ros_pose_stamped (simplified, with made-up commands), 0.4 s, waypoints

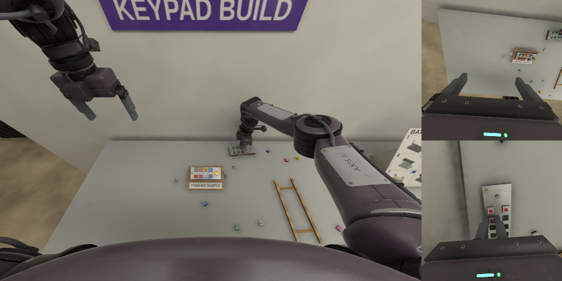R 617 -180 34, 0 0 -100, -99 -11 0, 15. L 431 276 432, 0 0 -100, 0 -100 0, 110. Base. Head 0 51. Camera 131 1 695, 62 0 -78, 0 -100 0
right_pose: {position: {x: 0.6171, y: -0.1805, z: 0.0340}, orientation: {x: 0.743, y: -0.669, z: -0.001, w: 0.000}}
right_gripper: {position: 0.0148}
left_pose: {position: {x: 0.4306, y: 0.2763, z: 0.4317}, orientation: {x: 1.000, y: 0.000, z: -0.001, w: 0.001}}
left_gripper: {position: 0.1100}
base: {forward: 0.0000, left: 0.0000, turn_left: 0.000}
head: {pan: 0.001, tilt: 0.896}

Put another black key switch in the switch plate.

right_pose: {position: {x: 0.6168, y: -0.1805, z: 0.0251}, orientation: {x: 0.743, y: -0.669, z: 0.000, w: 0.001}}
right_gripper: {position: 0.0000}
left_pose: {position: {x: 0.4315, y: 0.2767, z: 0.4311}, orientation: {x: 1.000, y: 0.000, z: -0.001, w: 0.001}}
base: {forward: -0.0002, left: -0.0001, turn_left: 0.000}
